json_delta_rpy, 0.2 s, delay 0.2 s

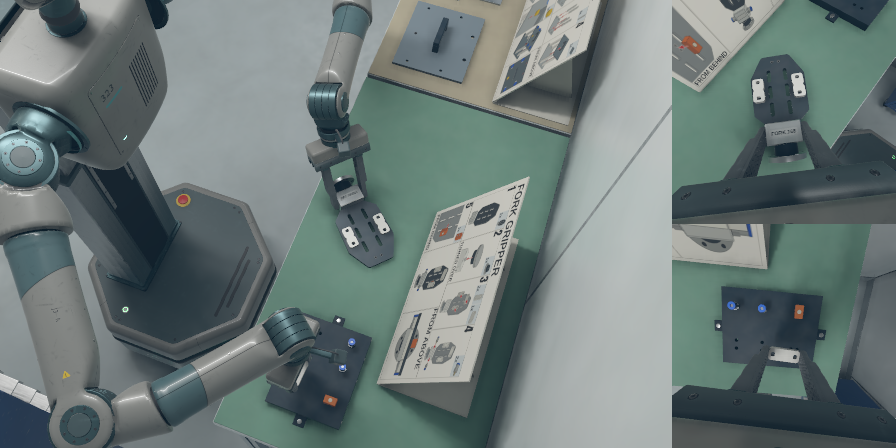R 579 -323 72, 0 0 -100, -6 -100 0, 53. L 532 96 34, 29 -27 -92, -69 -72 0, 60. Base. Camera 770 -591 1415, -16 40 -90, 94 35 -1

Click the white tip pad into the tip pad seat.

{"right": {"position": {"x": 10.0, "y": 49.7, "z": -0.8}, "rotation": {"roll": 0.2, "pitch": 0.7, "yaw": -6.2}, "grip": 0.34}, "left": {"position": {"x": 0.1, "y": 0.4, "z": -0.1}, "grip": 0.39}}
